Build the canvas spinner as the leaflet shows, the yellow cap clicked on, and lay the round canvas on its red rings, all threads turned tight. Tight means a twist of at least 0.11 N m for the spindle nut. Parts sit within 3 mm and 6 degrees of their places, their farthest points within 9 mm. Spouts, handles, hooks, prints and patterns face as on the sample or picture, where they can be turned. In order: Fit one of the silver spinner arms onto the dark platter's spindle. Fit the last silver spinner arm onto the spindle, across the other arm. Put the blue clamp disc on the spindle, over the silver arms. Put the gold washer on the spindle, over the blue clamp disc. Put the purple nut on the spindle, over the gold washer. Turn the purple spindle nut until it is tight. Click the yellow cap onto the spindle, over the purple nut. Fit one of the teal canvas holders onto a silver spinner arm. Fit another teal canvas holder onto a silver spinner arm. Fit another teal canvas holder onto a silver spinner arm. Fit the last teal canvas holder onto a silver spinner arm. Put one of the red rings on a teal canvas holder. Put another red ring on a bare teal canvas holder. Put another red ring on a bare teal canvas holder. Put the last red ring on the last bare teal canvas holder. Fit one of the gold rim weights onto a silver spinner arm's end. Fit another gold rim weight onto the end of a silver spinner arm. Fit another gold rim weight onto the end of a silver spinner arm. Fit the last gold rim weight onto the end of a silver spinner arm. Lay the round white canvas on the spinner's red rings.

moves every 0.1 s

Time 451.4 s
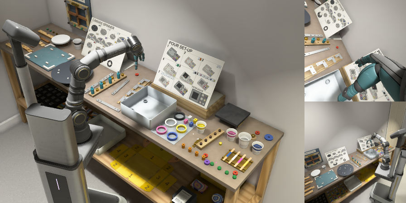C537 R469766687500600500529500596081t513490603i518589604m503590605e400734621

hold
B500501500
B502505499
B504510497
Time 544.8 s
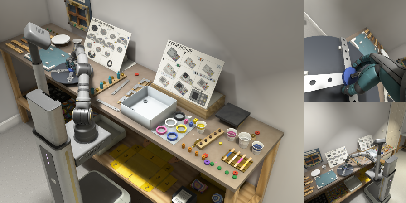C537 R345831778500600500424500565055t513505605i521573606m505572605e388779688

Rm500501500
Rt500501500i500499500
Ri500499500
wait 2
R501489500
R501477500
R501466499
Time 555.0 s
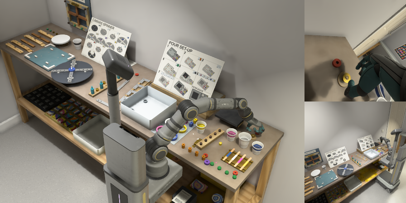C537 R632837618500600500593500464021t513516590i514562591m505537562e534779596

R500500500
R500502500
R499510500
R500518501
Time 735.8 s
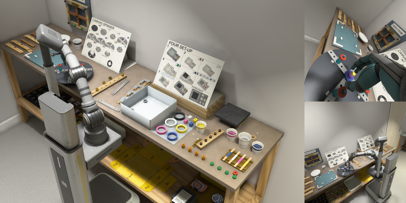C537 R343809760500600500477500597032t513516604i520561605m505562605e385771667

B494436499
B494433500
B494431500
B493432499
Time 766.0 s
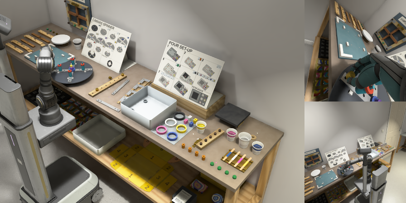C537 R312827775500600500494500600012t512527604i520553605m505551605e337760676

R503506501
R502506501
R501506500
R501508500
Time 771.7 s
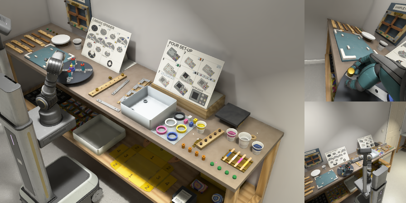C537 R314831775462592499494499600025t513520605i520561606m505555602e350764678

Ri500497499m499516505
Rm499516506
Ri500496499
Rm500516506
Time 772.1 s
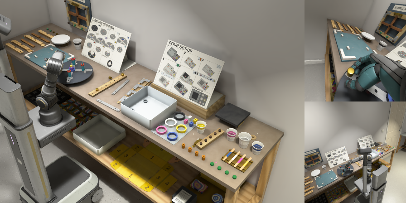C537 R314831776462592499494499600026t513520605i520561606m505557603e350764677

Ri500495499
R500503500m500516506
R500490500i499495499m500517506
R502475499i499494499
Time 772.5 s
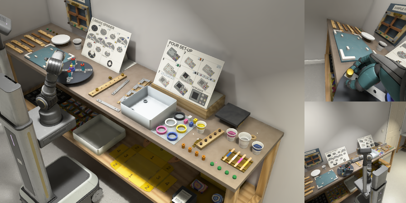C537 R314829776462593499494499600032t513520605i520559605m505570609e350764677

R507457498499500499500m500504501
R516447495500501498500t500498500i500502500m500492497
R530454491500502497500i500505501m500490496
R544468487500503495500t500498500m500493497
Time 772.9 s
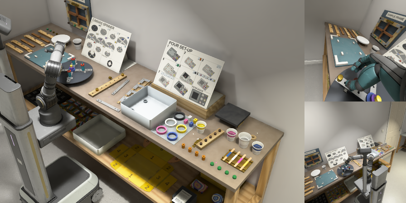C537 R320814774464593499495499600030t513519605i520558605m505565607e349764671

R554488484499504494500i500503500e510508480
R558503482499504493500m500498499
R558513480499504493500
R557516478500504493500
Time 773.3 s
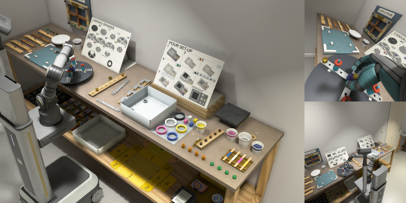C537 R343813767473596501501500600031t512518605i520561605m505561605e353767663

R555516475499505493500
R554516473499505492500
R553516470499505492500e501510477
R552517468499505492500e501512476
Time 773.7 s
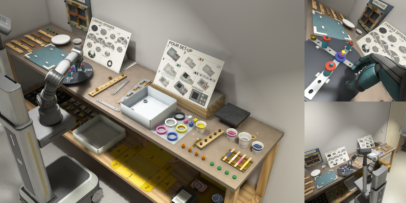C537 R360819759481598502506500600031t512518605i520561605m505561605e354771655

R550517465499504492500
R548516462498504492500
R545516460498505493500
R543516459498505493500
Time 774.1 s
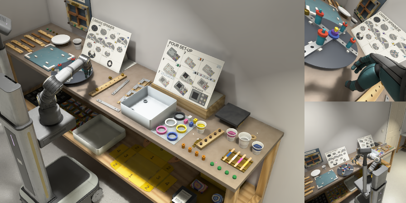C537 R381826743491600501513500599031t512518605i520561605m505561605e353775646

R541517459498505493500
R538518461498504493500e494512481
R530518470498503495500
R520516480499502497500
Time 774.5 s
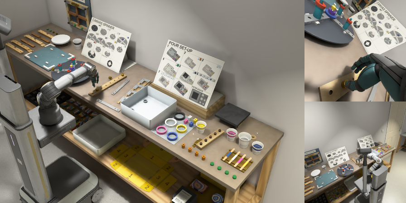C537 R394832730499600500517501598031t512518605i520561605m505561605e350780639

R511510491
R504504497
hold
hold
hold
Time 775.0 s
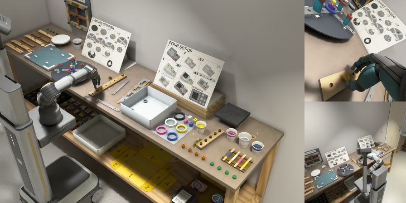C537 R396834729499600499518501598031t512518605i520561605m505561605e350780638

hold
R500507501
R500514502500500499500
R500518502
R500515501
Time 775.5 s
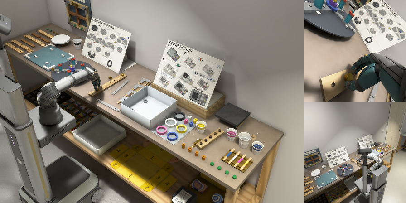C537 R396838729500600499518501598031t512518605i520561605m505561605e351780639

R501509500
hold
hold
R500500501t500503500i500498500m500498500
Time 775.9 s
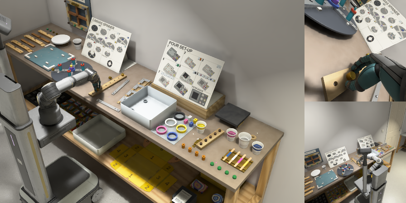C537 R396840729500600500518500598031t512518605i520561605m505561605e351780639

Rt500505500i500496500m500496500
Rt500505500i500496500m500496500
Rt500505500i500496500m500496500
Rt500504500i500496500m500496500
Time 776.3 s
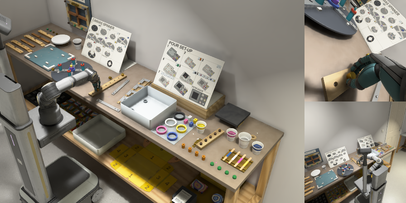C537 R395840729500600500518500598020t513523605i520556605m505556605e351780639

Rt500504500i500496500m500496500
Rt500505500i500496500m500496500
Rt500499500i500496500m500496500
Rm500498500
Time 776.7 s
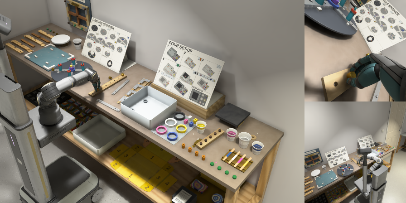C537 R396840729500600500518500598015t513524605i520552605m505552605e351780639

Rt500507498i500499499m500499499
Rt501514496i499498499m500498498
Rt502517495i499496498m500496498
Rt501514496i499494498m500494498
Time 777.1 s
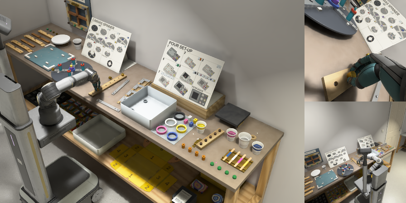C537 R395840729500600499518500598013t513528604i520553605m505553605e351780639

hold
hold
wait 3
R501500501
hold
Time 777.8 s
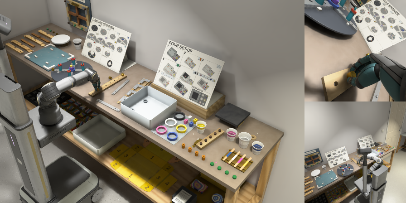C537 R396840729500600500518500598013t513527604i520553605m505552605e351780639

hold
R500485502
R498471504500502500500
R491463510500509500500
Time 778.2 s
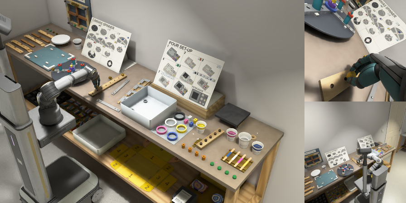C537 R395836729500600500519500598012t513528604i520553605m505553605e350779639

R484466516500516500500
R479477522500520500500
R477488523500521500500
R477496523500522501500e473481521
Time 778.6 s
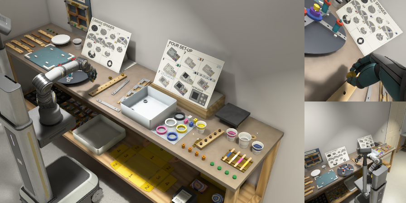C537 R387826737501600499544500590012t513528604i520553605m505553605e339771645

R476498521500522501500
R475499519501522501500
R475499516501522500500
R474499514501522500500
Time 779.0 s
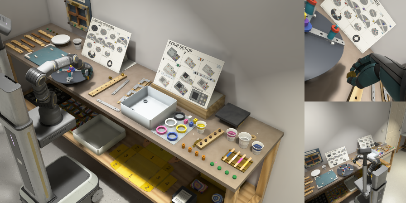C537 R379825743500600500564500577012t513528604i520553605m505553605e330766652

R473499512500522500500
R473498510500522500500
R472498507500522501500
R471498505500522501500
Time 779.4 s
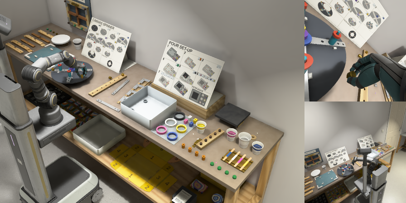C537 R367825747500600500585500553012t513528604i520553605m505553605e323764657

R470498502500522501500
R469498500500522500500
R469498498500522500500
R469500497500521500500
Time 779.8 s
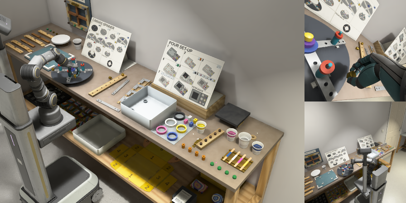C537 R357824746500600500595500531012t513528604i520553605m505553605e320763660

R471501497500520500500
R477503498500516501500
R484505498500512501500
hold
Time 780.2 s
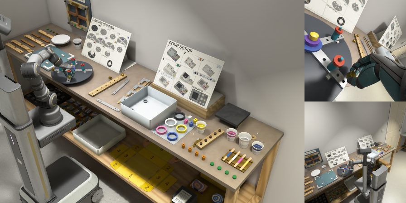C537 R347826745500600500600500508012t513528604i520553605m505553605e320762664

hold
R500500500
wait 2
R500501500
R498503500
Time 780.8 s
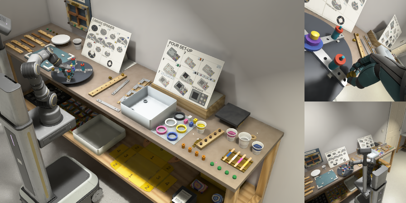C537 R347826745500600500600500508012t513528604i520553605m505553605e320762664

R497504501
R498505501
R500505500
R502505499t502512496m500493497
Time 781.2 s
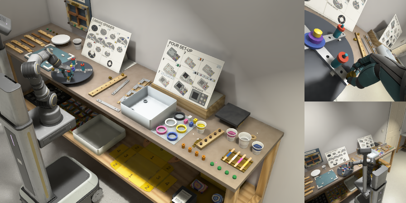C537 R346828745500600500600500508012t513528604i520553605m505553605e320762665

R502505500
R502506500500501500500
R501508500
R501510500
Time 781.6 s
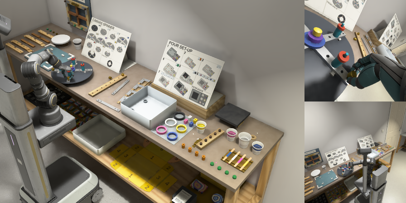C537 R346829745500600500600500507012t513527604i520552605m505552604e320762665

hold
hold
Rm499496499
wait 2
R502497500e504499499
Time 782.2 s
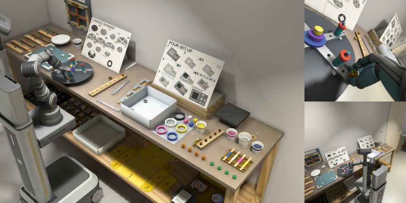C537 R346830745500600500600500507012t513527604i520552605m504551604e320762665

R502490500
R502486500
R501485500
R501490500
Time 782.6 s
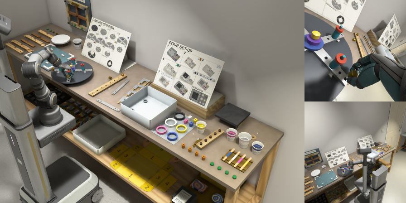C537 R346825745500600500600500507012t513527604i520553605m504552605e321762664

hold
R501499500
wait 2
R500507500t500512496m501495498
R498512499
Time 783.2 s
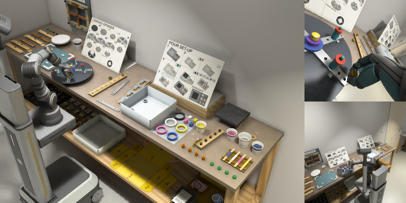C537 R346825745500600500600500507012t513527604i520553605m505552605e321762664

R498513500
R498508500
R501506500
R502505499
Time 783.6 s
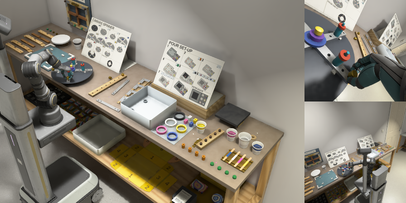C537 R345829745500600500600500507013t513527604i520553605m505552605e321761665

R503505500
R502506500
R501507500
R501506500
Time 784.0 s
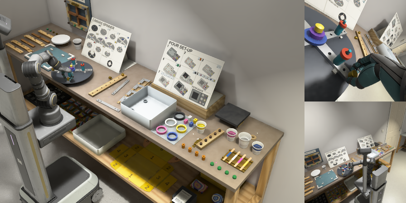C537 R345831745500600500600500507013t513527604i520552605m505552605e321761666

R501505500
R501505500500500500500
hold
R500504500
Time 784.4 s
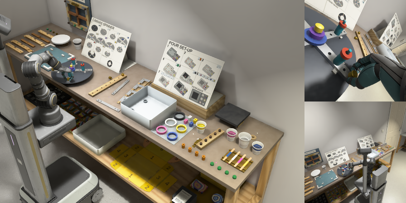C537 R346832745501600501600499507013t513527604i520552605m505552604e321761665

hold
Rt500510497i499496499m500496498
Rt500503500i500498500m500499500
Rt500499500i500501500m500501500
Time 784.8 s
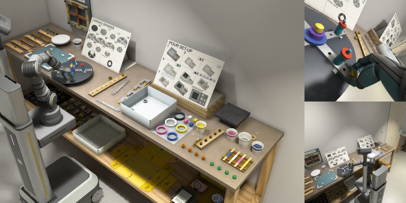C537 R345832745501600501600499507013t513526604i520552605m505552604e321761665

Rt500499500
Rt500499499i500503500m500502500
Rt500499499i500503500m500503500
Rt500497500i500505501m500505501
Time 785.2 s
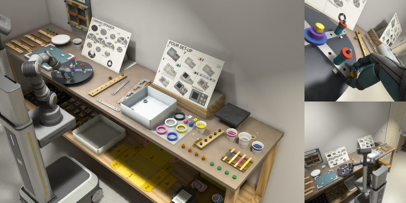C537 R345832745501600501600499507016t513524604i520553604m505552604e320761665

Ri500506501m500506501
hold
Ri500507501m500505501
Ri501507502m500501500
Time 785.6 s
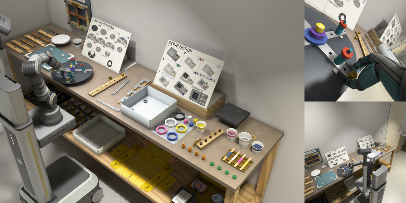C537 R345832745501600501600499507023t512521605i520554603m505558605e321761666

Ri501508502m500499500
R502503500m500498500
Ri501508502
Ri501509503
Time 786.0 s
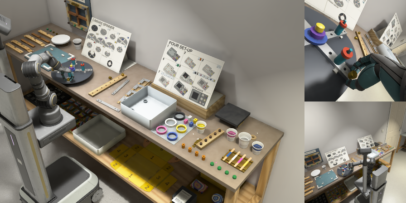C537 R345832745501600501600499507023t512521605i520555604m505557605e321761666

hold
Ri501509502
R502502500i501506501
R502490500499499501500i500496499
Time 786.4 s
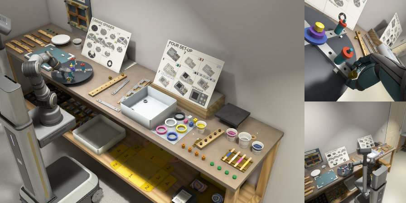C537 R346832745501600500600499507026t512521605i521564606m505556604e321761666

R506477500499498501500t500498500i499495499m500503501
R522472501496494500500t500497500i499498499m500504501
R539476501492489499500
R552488502490485498500
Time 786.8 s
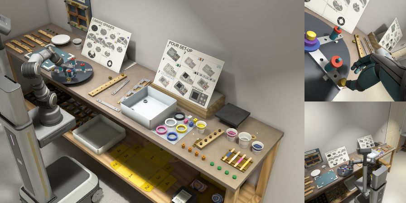C537 R352824745501600495599500514029t512519605i520560605m505560605e321762664

R556499503489483498500i500501500m500501500
R557505506489482497500
R556508509489482496500
R554508513489482495500
